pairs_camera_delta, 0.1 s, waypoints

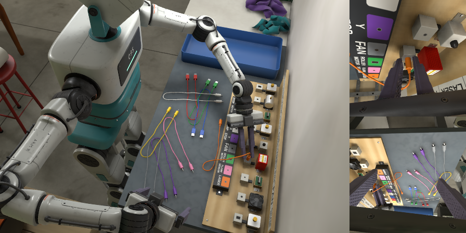R -25 256 949, 26 8 96, -89 -37 27, 128. L 284 149 1230, 11 98 15, 99 -13 11, 21. Base. Camera 1124, 1 -60 -80

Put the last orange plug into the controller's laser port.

R: position x=+1 y=+1 z=+0 rotation rx=-0.4 ry=+0.4 rz=-0.1 | L: position x=+0 y=-11 z=-5 rotation rx=+0.4 ry=+0.1 rz=-0.1 | base forward=+0 left=+0 turn_left=+0.0
